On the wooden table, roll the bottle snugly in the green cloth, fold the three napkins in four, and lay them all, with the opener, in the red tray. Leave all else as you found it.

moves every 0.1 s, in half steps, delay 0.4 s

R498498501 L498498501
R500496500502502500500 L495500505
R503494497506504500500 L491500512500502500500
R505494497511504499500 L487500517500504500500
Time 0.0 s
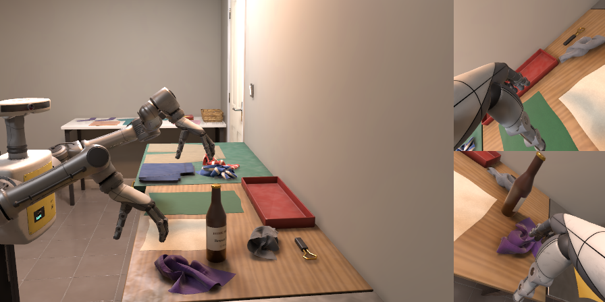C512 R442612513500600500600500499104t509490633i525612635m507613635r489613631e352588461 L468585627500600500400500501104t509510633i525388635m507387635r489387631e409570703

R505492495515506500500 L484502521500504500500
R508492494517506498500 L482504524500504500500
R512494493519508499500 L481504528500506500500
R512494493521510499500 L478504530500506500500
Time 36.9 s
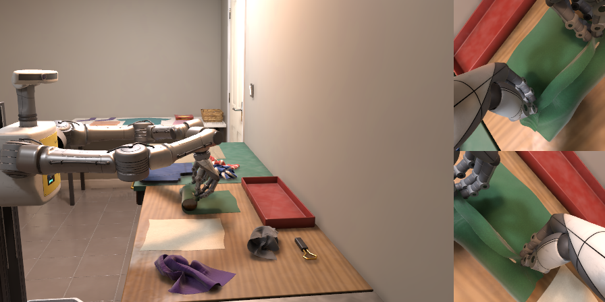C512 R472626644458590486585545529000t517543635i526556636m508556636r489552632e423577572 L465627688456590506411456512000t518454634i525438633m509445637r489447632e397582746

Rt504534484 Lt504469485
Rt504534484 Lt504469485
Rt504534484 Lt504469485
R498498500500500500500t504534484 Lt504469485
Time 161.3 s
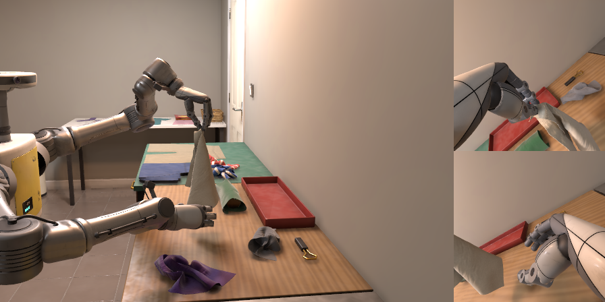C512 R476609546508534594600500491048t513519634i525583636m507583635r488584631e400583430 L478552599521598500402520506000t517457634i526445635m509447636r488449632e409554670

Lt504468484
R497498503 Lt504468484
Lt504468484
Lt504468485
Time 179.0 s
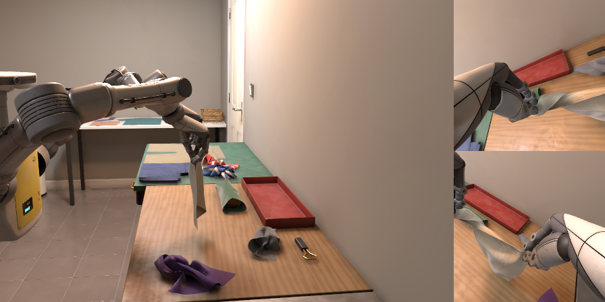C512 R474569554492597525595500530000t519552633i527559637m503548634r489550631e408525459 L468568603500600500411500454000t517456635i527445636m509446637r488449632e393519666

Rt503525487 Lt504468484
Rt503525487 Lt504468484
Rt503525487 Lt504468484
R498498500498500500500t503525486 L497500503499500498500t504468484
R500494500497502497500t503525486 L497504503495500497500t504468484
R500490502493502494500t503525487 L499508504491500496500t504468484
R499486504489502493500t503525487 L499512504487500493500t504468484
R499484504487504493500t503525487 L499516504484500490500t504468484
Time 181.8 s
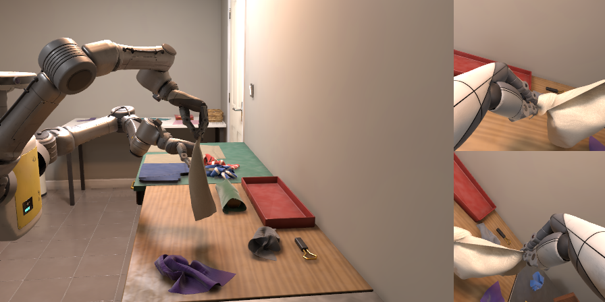C512 R476554565518590461598487516000t519553632i527560637m505548634r489551631e405502500 L472589597536560429411500454000t518455635i527445636m509445638r488449632e386559697

R499494514487506495500t502524487i493474489m500495497 L503514488482500489500t504468484e501588496
R497494512489504495500t502524487 L501512488484500492500t504468484e500580494
R498496510491502496500t502524487 L500508490487500493500t504468484e500566492
R499496506495502497500t502524487 L501506494491500494500t504468484e500550490
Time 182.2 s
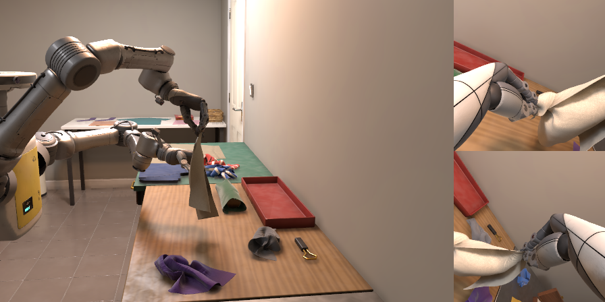C512 R477552569520583448598485514000t519553632i527560637m505547633r489551631e404500512 L473592594541543420411500454000t518455635i527445636m509445638r488449632e387575698

Rt502524487 Lt504468484
Rt502524487 L499500498498500500500t504468484
R497498497t502524487 Lt504468484
Rt502524487 Lt504468484
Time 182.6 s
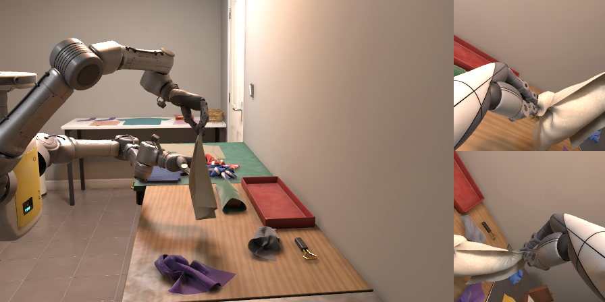C512 R477551572521578441598483512000t519553632i527560637m505547633r489551631e403501520 L474594592543532416411500455000t518455635i527445636m509445638r488449632e387591697

Rt502524487 Lt504468484
Rt502524487 Lt504468484
Rt502524487 Lt504468484
Rt502524487 Lt503472486i494515493m496511493r500498500
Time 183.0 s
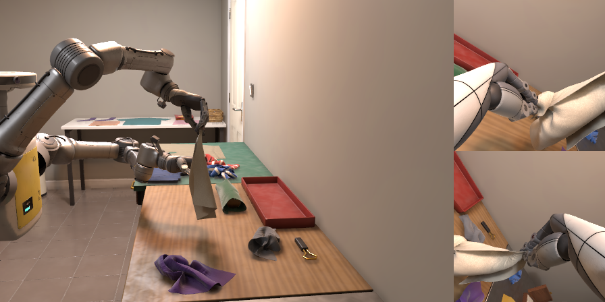C512 R477551572521578441598482512000t519553632i527560637m505547633r489551631e403501521 L474594592543531415411500455000t518455635i527445636m509445638r488449632e386594697

Rt502524487 Lt500490494i498501498m498498497r500492500
Rt502524487 Lt497514499i499484500m499479500r500481501
Rt502524487 Lt496524500i500482499m500473501r500478501
Rt502524487 Lt496527501i499479499m499480499r501485500
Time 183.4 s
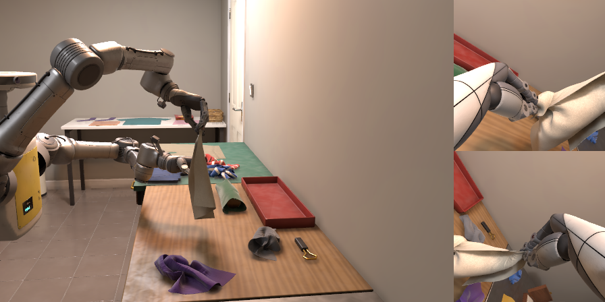C512 R477551572521578441598482512000t519553632i527560637m505547633r489551631e403501521 L474594592543531415411500455000t518455635i527445636m509445638r488449632e386594697

Rt502524487 Lt498514501i499488500r500491499
Rt502524487 Lt499504500r500493499
Rt502524487 Lt500499500
Rt502524487
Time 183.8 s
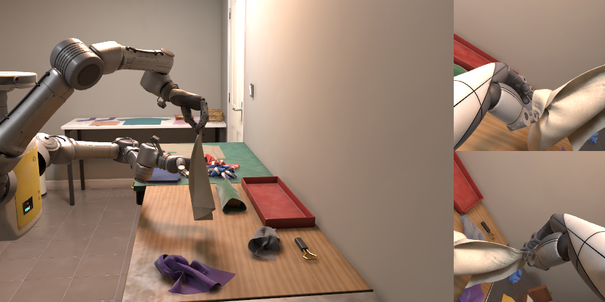C512 R477551572521578441598482512000t519553632i527560637m505547633r489551631e403501521 L474594592543531415411500455030t515471634i526428635m507423637r488428632e386594697

Rt502524487 Lm500501500
Rt502524487
Rt502524487
Rt502524487
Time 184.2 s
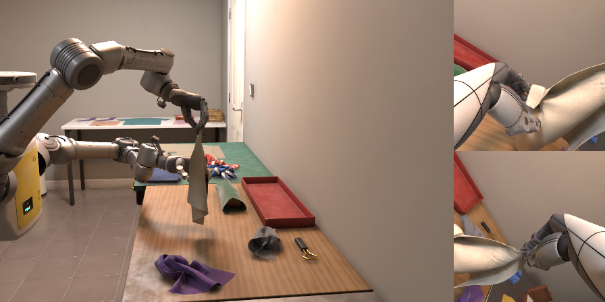C512 R477551572521578441598482512000t519553632i527560637m505547633r489551631e403501521 L474594592543531415411500455044t514479634i525419636m506419635r489419631e386594697

Rt502524487
Rt502524487 L496500501e499512498
Rt502524487 L491502510e486522507
Rt502524487 L484504523e475532510
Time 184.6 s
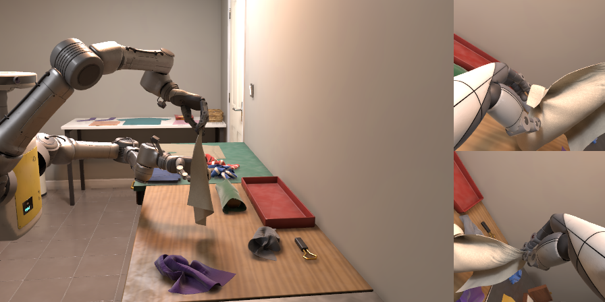C512 R477551572521578441598482512000t519553632i527560637m505547633r489551631e403501521 L474594592543531415411500455043t514479634i525419636m506420635r489419631e386594697

Rt502524487 L480506532e465534516
Rt502524487 L479508536e460526521
Rt502524487 L479508536
Rt502524487 L479508534
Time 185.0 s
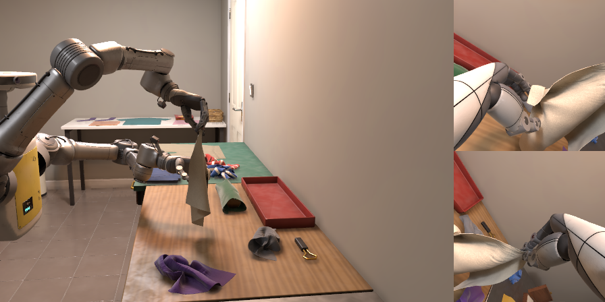C512 R477551572521578441598482512000t519553632i527560637m505547633r489551631e403501521 L473595594543531415411500455043t514479634i525419636m506420635r489419631e385596698

Rt502524487 L479510536
Rt502524487 L480508532
Rt502524487 L484504525
Rt502524487 L490504516
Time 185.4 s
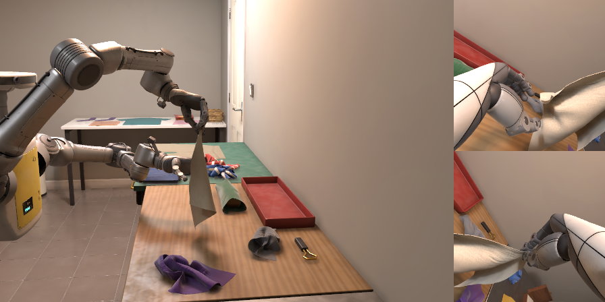C512 R477551572521578441598482512000t519553632i527560637m505547633r489551631e402501521 L469597602543531415411500455043t514479634i525419636m506420635r489419631e376601702

Rt502524487 L494500507
Rt502524487
Rt502524487 L499498498
Rt502524487
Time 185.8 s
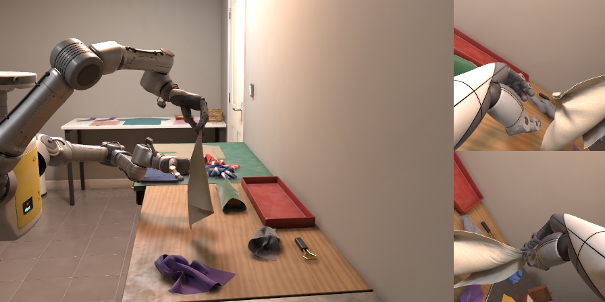C512 R477551572521578441598482512000t519553632i527560637m505547633r489551631e403501521 L465599609543531415411500455043t514479634i525419636m506420635r489419631e368601707

Rt502524487
Rt502524487
Rt502524487 L499498496
Rt502524487
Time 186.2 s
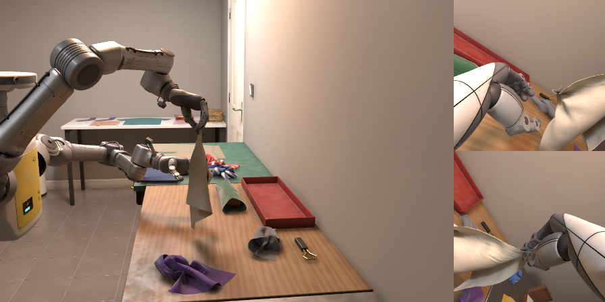C512 R477551572521578441598482512000t519553632i527560637m505547633r489551631e403501521 L465599610543531415411500455043t514479634i525419636m506420635r489419631e367601708

Rt502524487
Rt502524487
Rt502524487 L499496498
Rt502524487
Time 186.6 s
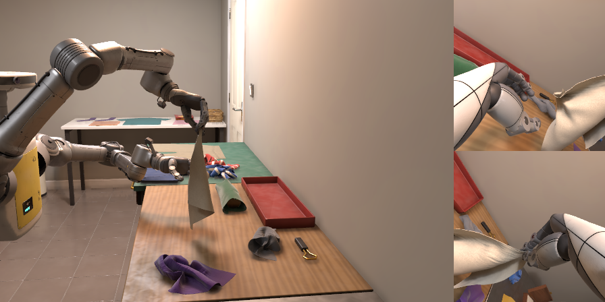C512 R477551572521578441598482512000t519553632i527560637m505547633r489551631e403501521 L465599609543531415411500455043t514479634i525419636m506420635r489419631e367601708

Rt502524487 L499498498
Rt502524487
Rt502524487
Rt502524487
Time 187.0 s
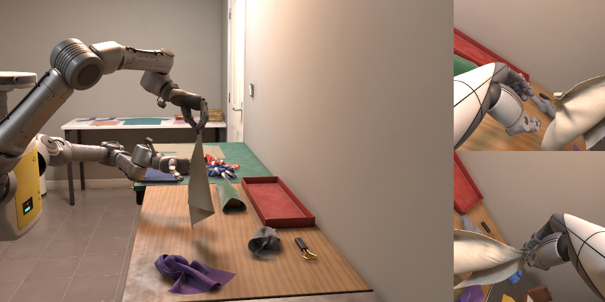C512 R477551572521578441598482512000t519553632i527560637m505547633r489551631e403501521 L465599609543531415411500455043t514479634i525419636m506420635r489419631e367601708

Rt502524487
Rt502524487
Rt502524487
Rt502524487
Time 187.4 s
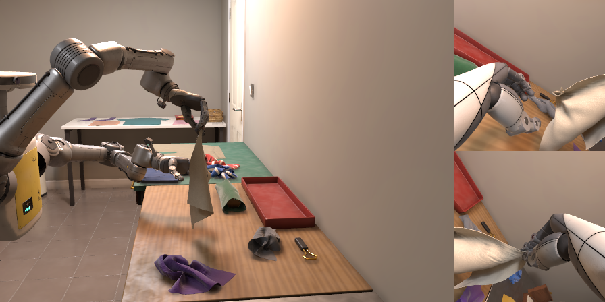C512 R477551572521578441598482512000t519553632i527560637m505547633r489551631e403501521 L465599609543531415411500455043t514479634i525419636m506420635r489419631e367601708

Rt502524487
Rt502524487
Rt502524487
Rt502524487
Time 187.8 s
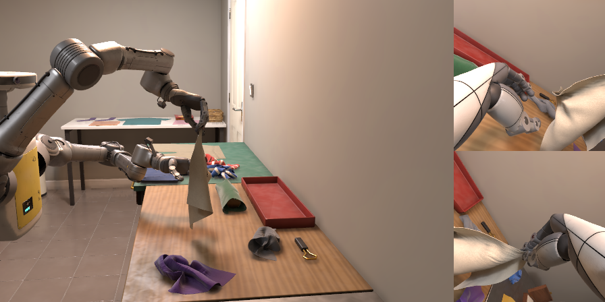C512 R477551572521578441598482512000t519553632i527560637m505547633r489551631e403501521 L465599609543531415411500455043t514479634i525419636m506420635r489419631e367601707

Rt502524487
Rt502524487
Rt502524487
Rt502524487
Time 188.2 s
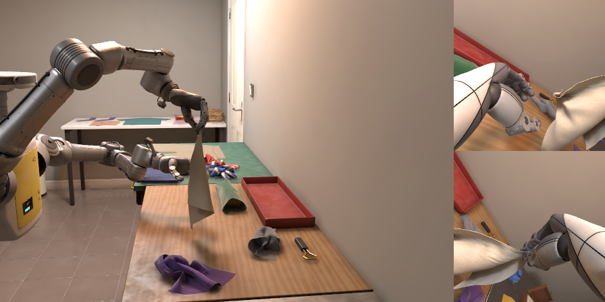C512 R477551572521578441598482512000t519553632i527560637m505547633r489551631e403501521 L465599609543531415411500455043t514479634i525419636m506420635r489419631e367601707

Rt502524487
Rt502524487
Rt502524487 L498496500500502500500t500497500i500504500m501503500r500503500
Rt502524487 L500490502500504500500t501496500i500506500m501505500r500505500
Rt502524487 L501486504500508500500t501496500m500505500r500505500
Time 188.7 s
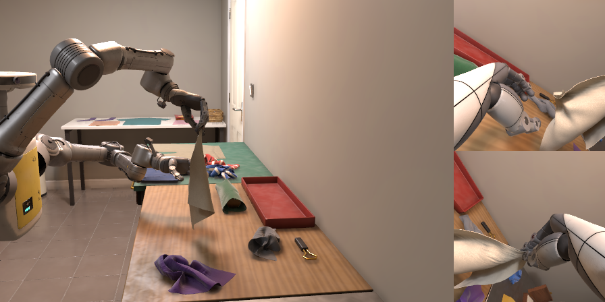C512 R477551572521578441598482512000t519553632i527560637m505547633r489551631e403501521 L465599609543531415411500455043t514479634i525419636m506420635r489419631e367601707

Rt502524487 L502484507502510500500t501497500i500503500r500504500
Rt502524487 L502480509502512500500i500503500m500501500
Rt502524487 L504474509502514500500t501490498i500507498m500503499
Rt502524487 L506472508502514500500t500499500i501500500m500501500
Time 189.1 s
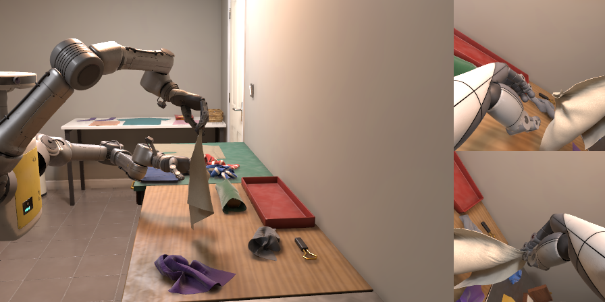C512 R477551572521578441598482512000t519553632i527560637m505547633r489551631e403501521 L465598610541531414410500457036t514476634i525424636m507424635r489423631e367600708

Rt502524487 L507472506502516500500t500497500i500501500m500501500
Rt502524487 L509470506504516501500t499504501i500497501m500499501
Rt502524487 L509470504504516501500
Rt502524487 L510470500504516501500i500498500
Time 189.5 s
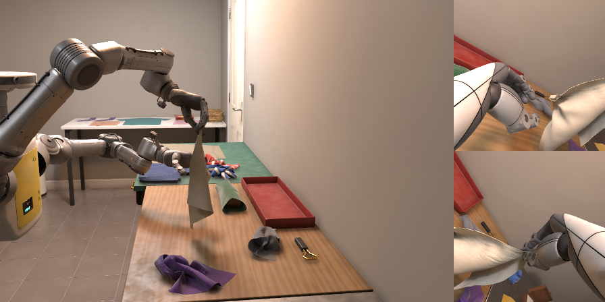C512 R477551572521578441598482512000t519553632i527560637m505547633r489551631e403501521 L466594612533532411406500466024t515469633i525430635m507427635r489426631e365592710

Rt502524487 L512470501504516501500
Rt502524487 L513468499504516501500
Rt502524487 L513468497504516499500
Rt502524487 L516466492504518499500
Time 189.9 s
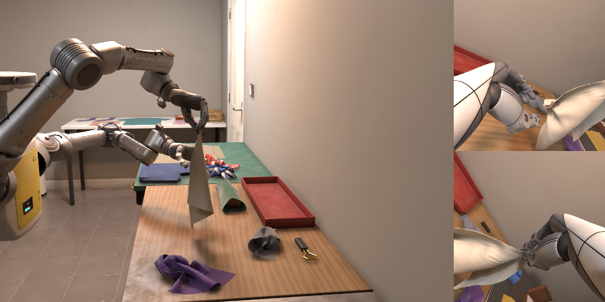C512 R477551572521578441598482512000t519553632i527560637m505547633r489551631e403501521 L468588613521534408403500478029t515472634i525427635m507426636r489426631e365579711

Rt502524487 L521462483504518499500e533376451
Rt502524487 L523458475506516500500e541398444
Rt502524487 L525464467508518502500e546418439
Rt502524487 L522470462506516501500e545440443
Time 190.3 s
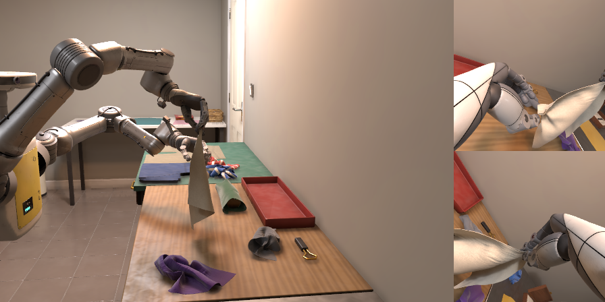C512 R477551572521578441598482512000t519553632i527560637m505547633r489551631e403501521 L471582613509536407400500491030t515473634i525426635m507426636r489426631e368561708

Rt502524487 L516478459504510501500
Rt502524487 L511488457504506499500
Rt502524487 L504500458
Rt502524487 L500506459
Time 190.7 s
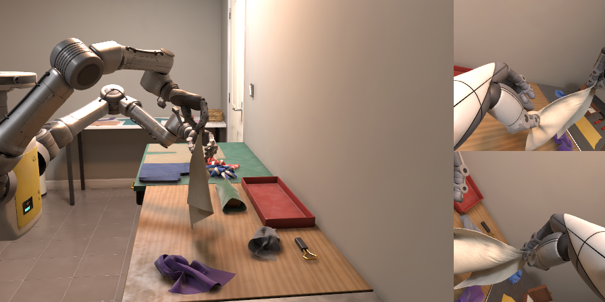C512 R477551572521578441598482512000t519553632i527560637m505547633r489551631e403501521 L476574607496539408400500505030t515473634i525426635m507426636r489426631e375539697

Rt502524487 L497512462
Rt502524487 L495514464
Rt502524487 L494516468
Rt502524487 L493514471
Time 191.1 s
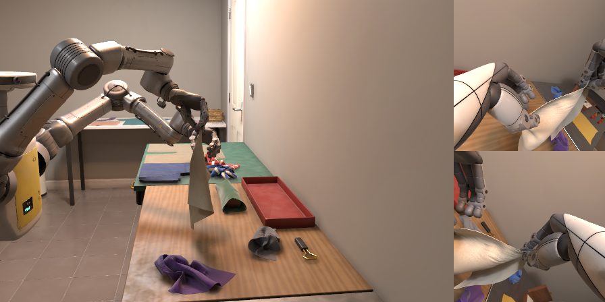C512 R477551572521578441598482512000t519553632i527560637m505547633r489551631e402501521 L478572599492541409400500509030t515473634i525426635m507426636r489426631e382534690

Rt502524487 L492512475
Rt502524487 L494510482
Rt502524487
Rt502524487
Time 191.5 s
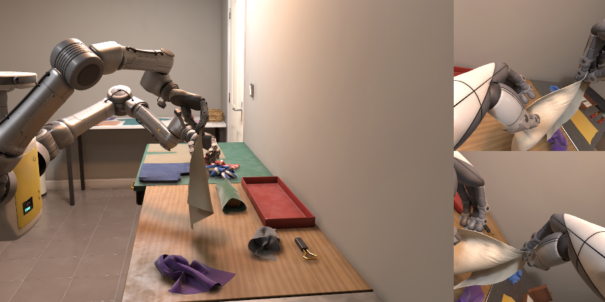C512 R477551572521578441598482512000t519553632i527560637m505547633r489551631e402501521 L477576592492541409400500509030t515473634i525426635m507426636r489426631e385539690

Rt502524487
Rt502524487
Rt502524487
Rt502524487
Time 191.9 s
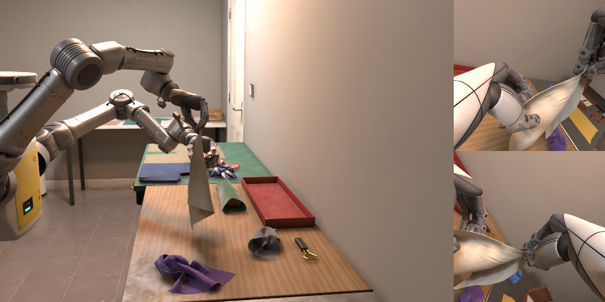C512 R477551572521578441598482512000t519553632i527560637m505547633r489551631e402501521 L477578589492541409400500509030t515473634i525426635m507426636r489426631e387543691

Rt502524487 L497498495
Rt502524487
Rt502524487
Rt502524487
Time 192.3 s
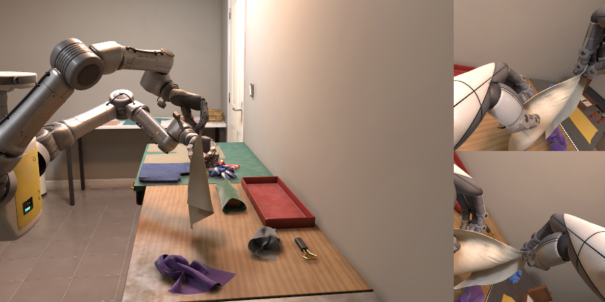C512 R477551572521578441598482512000t519553632i527560637m505547633r489551631e402501521 L477578589492541409400500509030t515473634i525426635m507426636r489426631e387543691

Rt502524487
Rt502524487
Rt502524487
Rt502524487
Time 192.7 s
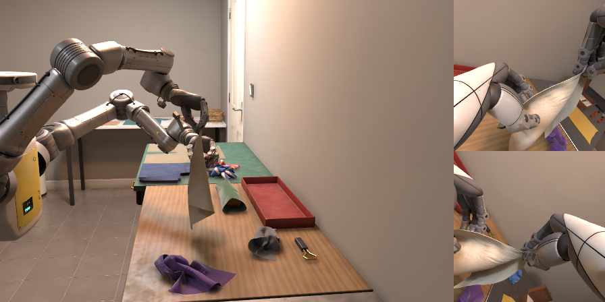C512 R477551572521578441598482512000t519553632i527560637m505547633r489551631e402501521 L477578589492541409400500509030t515473634i525426635m507426636r489426631e387543691

Rt502524487 Lt500499500i500501500m500502500r500501500
Rt502524487 Lt501496500i500504500m500506500r500505500
Rt502524487 Li500505500
Rt502524487 Lt501496500i500505500m500506499r500505500
Rt502524487 Lt501497500i500505500m500506499r500505500
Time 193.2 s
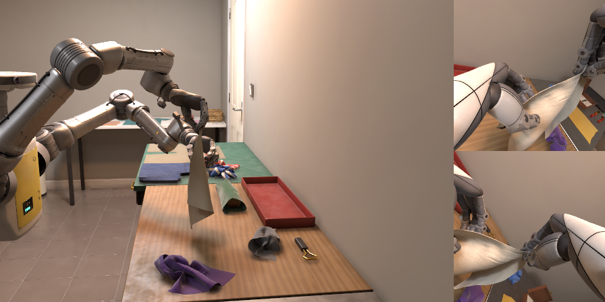C512 R477551572521578441598482512000t519553632i527560637m505547633r489551631e402501521 L477578589492541409400500509030t515473634i525426635m507426636r489426631e387543691

Rt502524487 Lt500497500i500505500m500505500r500505500
Rt502524487 Lt500497500i500505500m500504500r500505500
Rt502524487 Lt501497500i500505500m500503500r500505500
Rt502524487 Lt501496500
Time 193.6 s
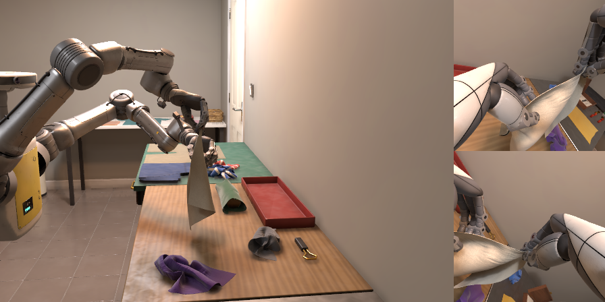C512 R477551572521578441598482512000t519553632i527560637m505547633r489551631e402501521 L477578589492541409400500509019t516468634i525432635m506434635r489432631e387543691

Rt502524487 Lt501496500
Rt502524487 Lt501496500i500501500
Rt502524487 Lt500498500i500502500r500501500
Rt502524487 Lt501490497i499507498m500504499r500505500
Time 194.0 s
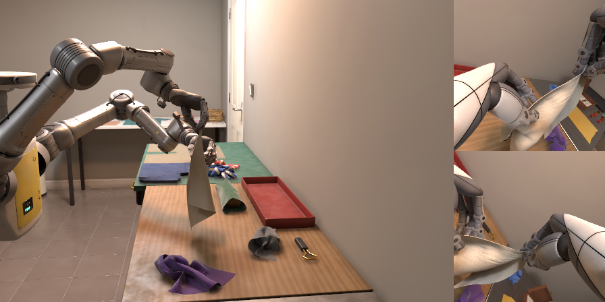C512 R477551572521578441598482512000t519553632i527560637m505547633r489551631e402501521 L477578589492541409400500509010t516465634i525438636m506439635r489438631e387543691

Rt502524487 Lt502483494i498511496m500506498r500506500
Rt502524487 Lt501486495r500505500
Rt502524487 Lt500491497i499506498r500503500
Rt502524487 Lt500494498i499505498m500501500
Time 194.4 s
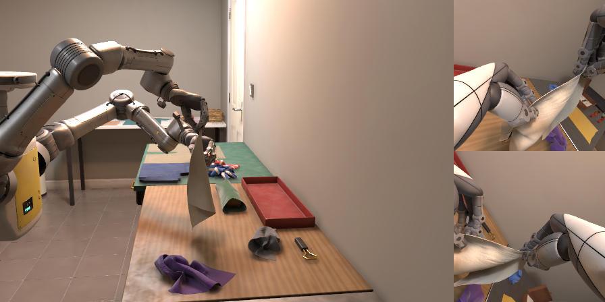C512 R477551572521578441598482512000t519553632i527560637m505547633r489551631e402501521 L477578589492541409400500509004t517460634i525441635m506440635r489440631e387543691

Rt502524487 Lt500496499i499504499r500501500
Rt502524487 Lt500498499i499503499r500501500
Rt502524487 Lt499500500i500502499m500500501
Rt502524487
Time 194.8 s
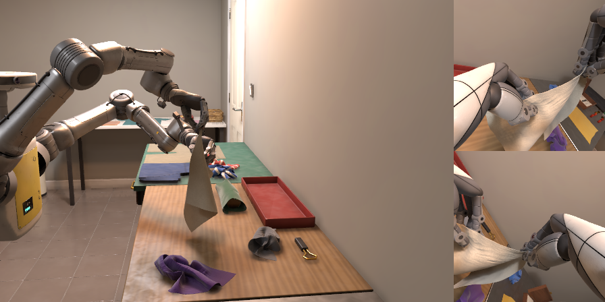C512 R477551572521578441598482512000t519553632i527560637m505547633r489551631e402501521 L477578589492541409400500509000t518456633i525443635m507443634r489446632e387543691

Rt502524487 Lt499501500i500501500
Rt502524487
Rt502524487 Lt500501501
Rt502524487 Lt500501501m500499500
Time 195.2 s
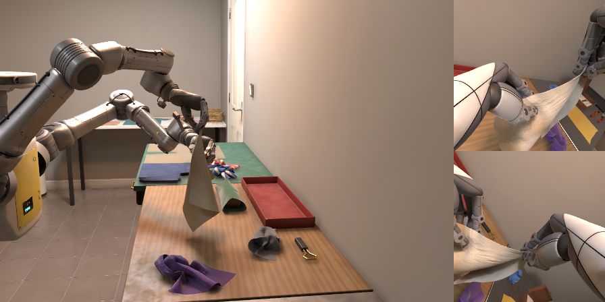C512 R477551572521578441598482512000t519553632i527560637m505547633r489551631e402501521 L477578589492541409400500509000t517457633i525443635m507443635r489447632e387543691

Rt502524487 Lr500501500
Rt502524487 Lm500501500
Rt502524487 Lm500501500
Rt502524487 Lr500501500
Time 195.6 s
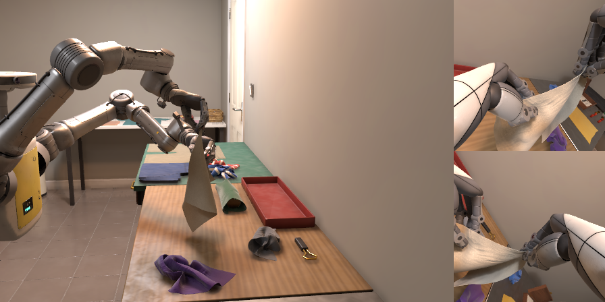C512 R477551572521578441598482512000t519553632i527560637m505547633r489551631e402501521 L477578589492541409400500509000t517459634i525444635m507443635r489447632e387543691

Rt502524487
Rt502524487
Rt502524487
Rt502524487
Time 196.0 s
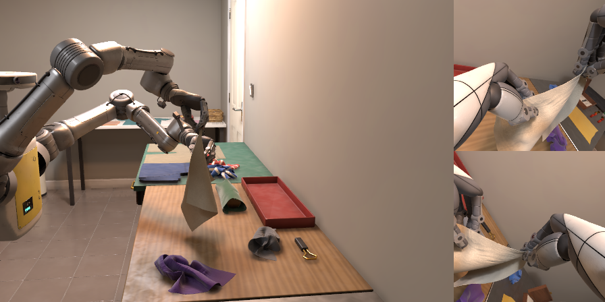C512 R477551572521578441598482512000t519553632i527560637m505547633r489551631e402501521 L477578589492541409400500509000t517459634i525444635m507443635r489448632e387543691

Rt502524487
Rt502524487
Rt502524487
Rt502524487
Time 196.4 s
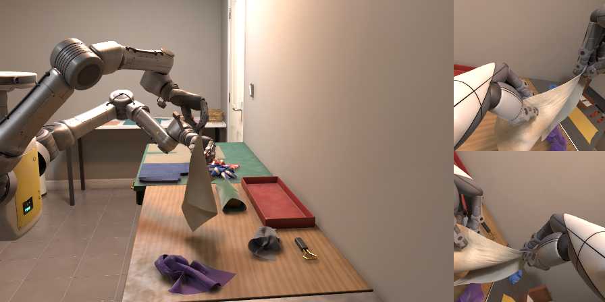C512 R477551572521578441598482512000t519553632i527560637m505547633r489551631e402501521 L477578589492541409400500509000t517459634i525444635m507443635r489449632e387543691

Rt502524487
Rt502524487
Rt502524487
Rt502524487
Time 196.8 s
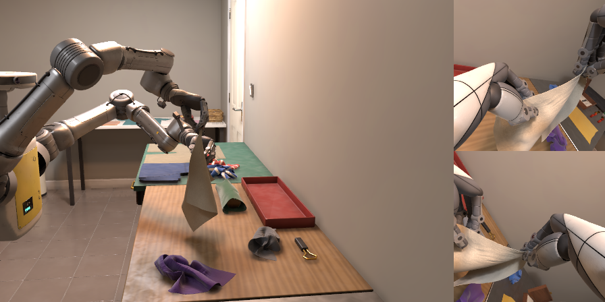C512 R477551572521578441598482512000t519553632i527560637m505547633r489551631e402501521 L477578589492541409400500509000t517459634i525444635m507443635r489449632e387543691

Rt502524487
Rt502524487 L499500498
Rt502524487 L498502500
Rt502524487 L498504500
Rt502524487 L496508501498498500500
Rt502524487 L495512503
Rt502524487 L497514505
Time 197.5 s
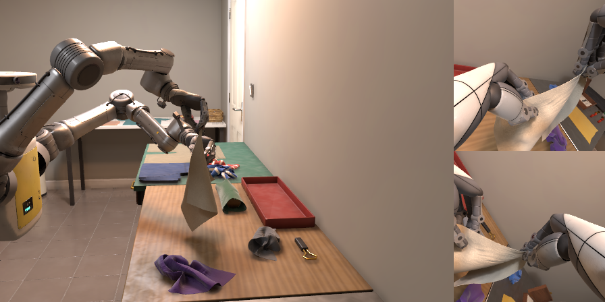C512 R477551572521578441598482512000t519553632i527560637m505547633r489551631e402501521 L477578589492541409400500509000t517459634i525444635m507443635r489449632e387543691

Rt502524487 L499516506500498500500
Rt502524487 L497516505
Rt502524487 L497518505498498501500
Rt502524487 L497516503498498500500
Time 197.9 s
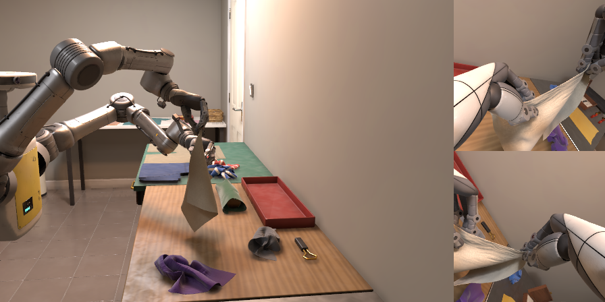C512 R477551572521578441598482512000t519553632i527560637m505547633r489551631e402501521 L476580589493540409400500508000t517459634i525444635m507443635r489449632e387547692

Rt502524487 L497516505500498500500
Rt502524487 L497518505500498500500
Rt502524487 L497516503498498500500
Rt502524487 L497516503498498500500
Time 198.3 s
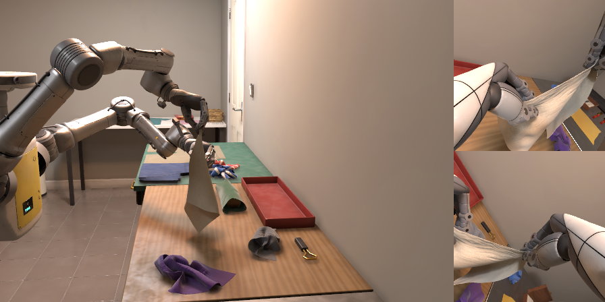C512 R477551572521578441598482512000t519553632i527560637m505547633r489551631e402501521 L476584591494539408400500507000t517459634i525444635m507443635r489449632e386551694

Rt502524487 L497518505500498500500
Rt502524487 L497518505500498500500
Rt502524487 L497516505498498500500
Rt502524487 L497514503498498500500
